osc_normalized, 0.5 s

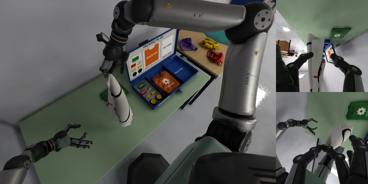R 552 -67 639, 4 45 -89, 27 -87 -42, 0, tips 0 -9 145, 23 78 145, 0 3 148, -23 77 145. L 571 184 290, 9 -79 -61, 99 5 9, 45, tips 0 32 145, 23 -102 129, 0 -31 147, -23 -103 129. Base. Camera 216 70 1053, 38 -36 -85, -66 -75 3

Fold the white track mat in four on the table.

[0.000, 0.000, 0.000, 0.000, 0.000, 0.000, 1.00, 0.000, 0.000, 0.000, 0.000, 0.000, 0.000, 0.000, 0.000, 0.000, 0.000, 0.000, 0.000, 0.000, 0.000, 0.000, 0.000, 0.000, 0.000, 0.28, 0.000, 0.000, 0.000, 0.000, 0.000, 0.000, 0.000, 0.000, 0.000, 0.000, 0.000, 0.000, 0.000, 0.000, 0.000]
